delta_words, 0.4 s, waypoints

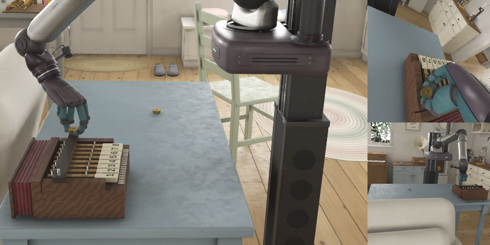R -269 528 1299, 0 100 0, 85 0 -52, 19, tips 14 30 124, 24 64 125, 7 63 125, -10 41 58, -21 40 53. Base. Camera 1431, 1 36 93, 100 -2 0

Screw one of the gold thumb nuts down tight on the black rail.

R up 1 away 1 cw 63 close 15t503519494i498489496m499490496r499501499l500500500 B500500500
